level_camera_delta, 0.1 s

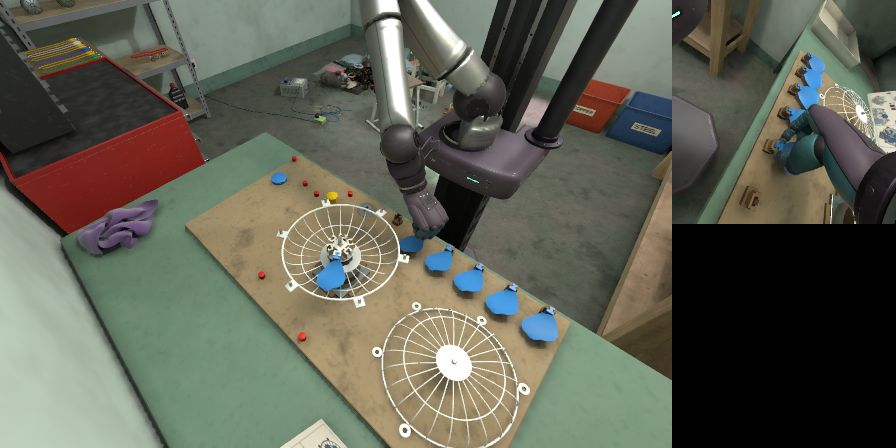R 193 581 468, -6 100 7, 67 9 -73, 2, tips 15 33 124, 16 55 126, 6 45 63, -10 42 57, -22 41 51. Base. Camera 626, -2 76 65, 100 3 0

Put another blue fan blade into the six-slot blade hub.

R502497499489500489498t505531486i507468482m500500500r499500499l500500500
